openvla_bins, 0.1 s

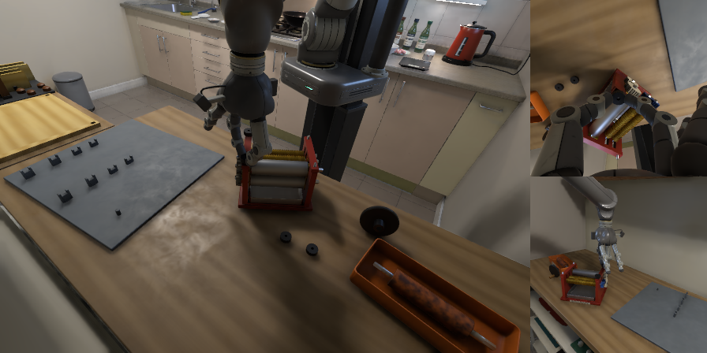R -41 -52 548, -6 76 65, -57 -56 60, 18, tips 0 -22 175, 30 126 156, 0 19 177, -30 124 157. Base. Camera 480, 7 -76 -65

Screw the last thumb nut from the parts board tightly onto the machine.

128 128 128 125 158 153 5 128 128 128 128 128 128 128 128 128 128 128 128 128 128 128
